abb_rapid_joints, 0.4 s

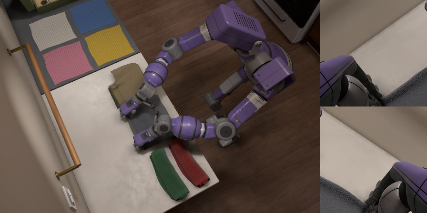R joints 89 19 -60 68 23 -60 51, 717 -91 823, 17 2 -99, 98 -5 17, 0, tips 15 36 125, 21 52 126, 4 51 127, -13 48 122. L joints 88 15 -56 64 24 -57 42, 724 70 823, 16 -4 -99, -99 5 -17, 0, tips 14 -37 124, 22 -52 126, 3 -49 125, -12 -47 122. Torso joints 375. Base. Camera 879 619 2415, -20 -39 -90, -89 46 0
T_ROB_R: MoveAbsJ [89.3,19.1,-60.4,67.8,23.1,-59.9,50.9], vmax, fine, tool0;
T_ROB_R: g_MoveTo 0.2;
T_ROB_R: Set_thumb [14.8,36.0,124.8];
T_ROB_R: Set_index [21.0,52.0,125.8];
T_ROB_R: Set_middle [4.4,50.6,127.0];
T_ROB_R: Set_ring [-13.1,48.2,122.2];
T_ROB_L: MoveAbsJ [88.3,15.5,-55.7,63.6,24.3,-56.7,41.5], vmax, fine, tool0;
T_ROB_L: g_MoveTo 0.0;
T_ROB_L: Set_thumb [14.4,-37.0,123.7];
T_ROB_L: Set_index [22.0,-51.7,126.0];
T_ROB_L: Set_middle [3.2,-48.7,125.4];
T_ROB_L: Set_ring [-12.2,-47.4,121.5];
Set_torso [375.1];
Set_base [0.0,0.0,0.0];

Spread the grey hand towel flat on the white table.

T_ROB_R: MoveAbsJ [89.5,17.4,-60.3,62.8,19.2,-53.2,51.4], vmax, fine, tool0;
T_ROB_R: g_MoveTo 0.0;
T_ROB_R: Set_thumb [20.6,79.5,100.9];
T_ROB_R: Set_index [18.7,27.0,112.7];
T_ROB_R: Set_middle [5.2,34.7,117.5];
T_ROB_R: Set_ring [-12.8,48.1,121.7];
T_ROB_L: MoveAbsJ [88.7,13.3,-55.7,58.6,20.0,-50.7,42.8], vmax, fine, tool0;
T_ROB_L: Set_thumb [20.4,-76.8,101.7];
T_ROB_L: Set_index [18.1,-25.9,112.8];
T_ROB_L: Set_middle [5.6,-35.1,117.5];
T_ROB_L: Set_ring [-12.2,-47.2,121.5];
